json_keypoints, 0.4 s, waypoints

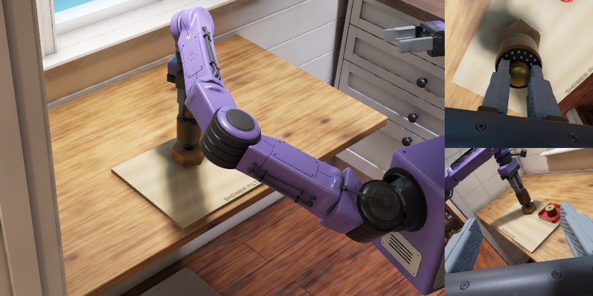R 447 -104 289, 35 93 -10, 89 -36 -26, 94. L 574 360 148, -1 0 -100, -79 -61 1, 24. Base. Camera -666 1014 1095, 69 -41 -60, -48 -88 5
{"right": {"points": [405.1, -215.2, 301.4, 396.1, -82.7, 303.8, 497.9, -124.3, 274.0]}, "left": {"points": [575.2, 360.5, 268.1, 557.1, 347.2, 148.2, 591.8, 373.7, 148.0]}, "base": [0.0, 0.0, 0.000]}

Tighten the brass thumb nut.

{"right": {"points": [404.7, -215.7, 301.3, 395.7, -83.2, 303.7, 497.6, -124.7, 273.9]}, "left": {"points": [573.9, 360.5, 268.0, 552.8, 344.5, 147.9, 595.5, 377.1, 148.1]}, "base": [0.1, 0.0, 0.000]}
